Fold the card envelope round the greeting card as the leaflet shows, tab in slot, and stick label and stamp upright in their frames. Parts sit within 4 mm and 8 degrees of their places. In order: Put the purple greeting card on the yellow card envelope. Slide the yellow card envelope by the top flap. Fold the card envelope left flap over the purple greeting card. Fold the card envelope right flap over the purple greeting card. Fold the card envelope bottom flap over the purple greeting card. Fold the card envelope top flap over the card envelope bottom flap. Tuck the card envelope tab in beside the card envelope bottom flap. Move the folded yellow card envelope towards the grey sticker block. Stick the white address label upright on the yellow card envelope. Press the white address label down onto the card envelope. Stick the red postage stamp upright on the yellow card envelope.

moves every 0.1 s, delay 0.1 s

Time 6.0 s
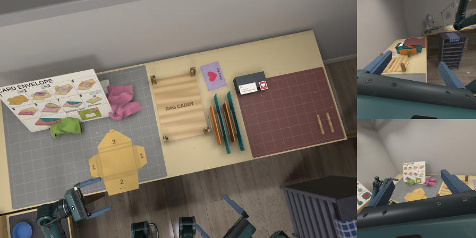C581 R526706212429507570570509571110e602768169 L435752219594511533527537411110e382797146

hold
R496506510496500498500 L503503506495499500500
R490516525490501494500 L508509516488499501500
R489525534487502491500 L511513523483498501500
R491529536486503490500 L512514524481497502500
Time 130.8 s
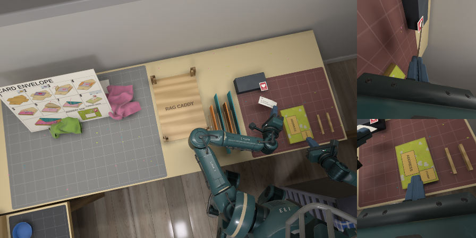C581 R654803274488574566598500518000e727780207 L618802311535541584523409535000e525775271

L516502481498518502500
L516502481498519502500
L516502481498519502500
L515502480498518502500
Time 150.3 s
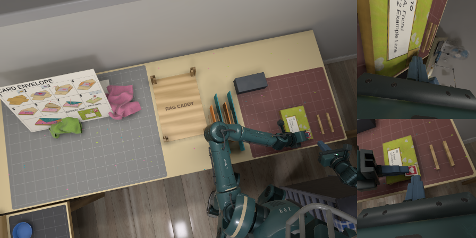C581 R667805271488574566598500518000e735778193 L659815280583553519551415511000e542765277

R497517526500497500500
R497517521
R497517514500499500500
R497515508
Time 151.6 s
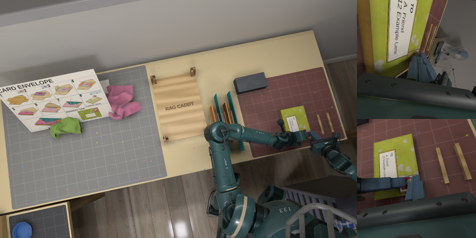C581 R665818283485574566598500522000e730785199 L659816281583553519551415512000e542765277

R501507500 L500500499500500500512
R501508500
hold
L500500500
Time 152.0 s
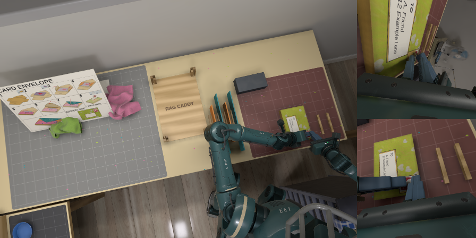C581 R665818283485574566598500522000e730786199 L659816281583553519551415511012e542765277

hold
hold
L499500501
L496498500
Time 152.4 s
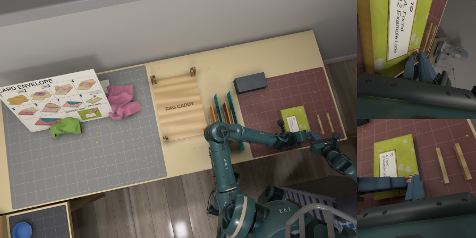C581 R665818283485573566598500522000e730786199 L659815281583553519551415511012e542765277

L493496499
L492496499
L492495499499501500512
L491491499
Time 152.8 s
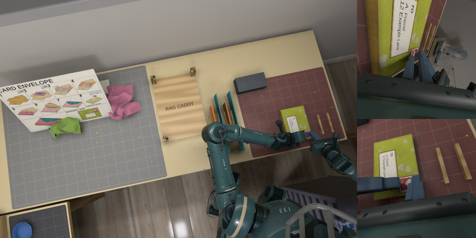C581 R665818283485573566598500522000e730786199 L656813280583553519551415512012e539763276

L489485498500500501500
L488476497
L488469498
L492478499
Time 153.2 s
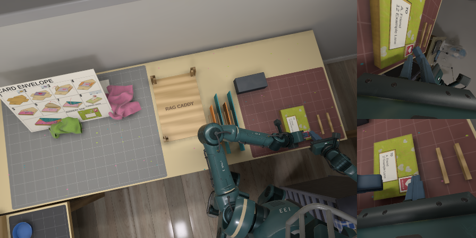C581 R665818283485573566598500522000e730786199 L651805279583553519552415511023e535756275

hold
hold
hold
hold
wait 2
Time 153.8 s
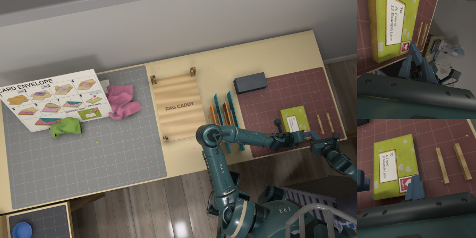C581 R665818283485573566598500522000e730786199 L650802279583553519552415511024e533751273

hold
L501501502
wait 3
R501500500499500500510 L493491517500500500536e496480494
R500494500499500500507 L485482532e495456486
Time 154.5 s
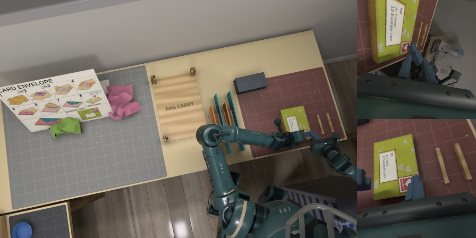C581 R665818283485573566598500522000e730786199 L650802279583553519552415511024e533751273

R493493502 L483478535e502444481
R485496503 L486481530
R483500504 L488482530500499500500e525441475
R489504503e493499511 L488483527e516463482
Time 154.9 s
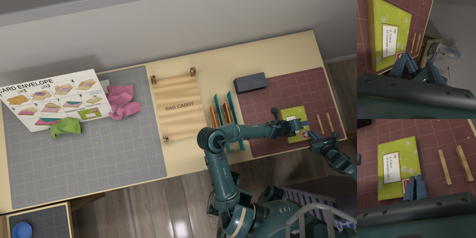C581 R662816284485574566598500522004e729785201 L644794291583553518552415511052e535730266

R496506501e497499504 L488486522e502487491
R499508500 L489488521e494499497
R500508500 L491490519e494502499
L495495511
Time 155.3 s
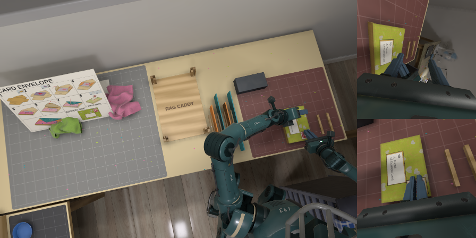C581 R659818285485574566598500522004e727786204 L639787303583553519552415511060e537720261

R500505500
R500499500
R501494498
R502494494
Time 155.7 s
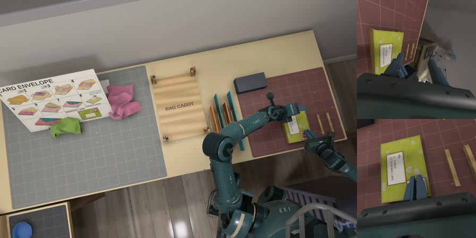C581 R659817285485574566598500522004e727786204 L638786305583553519552415512060e536720261

R502500491
R501508493
R501511497
R500507500 L500500500
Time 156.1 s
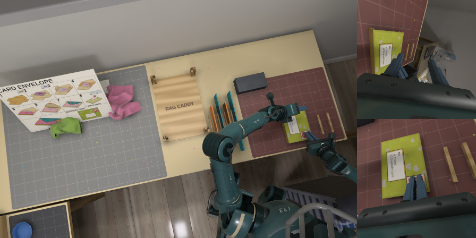C581 R660818282485574566598500522004e729786202 L638786305583553519552415512060e536720261

R500505500
R500499500
R500494499
R501494494
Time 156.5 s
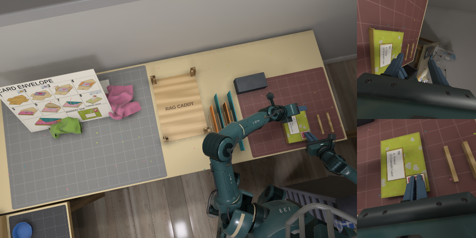C581 R660817282485574566598500522004e729786202 L638786305583553519552415512060e536721261

R502499491
R502508494
R501511498
R500508500
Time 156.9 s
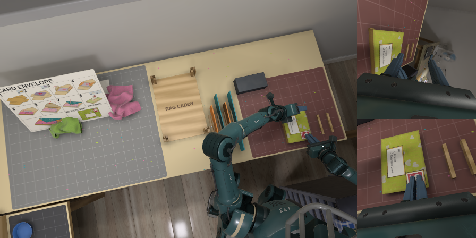C581 R660817279485574566598500522004e730786200 L638786305583553519552415512060e536720261

R500504499
R500496500
R500486499498501499540
R498474499499502499540
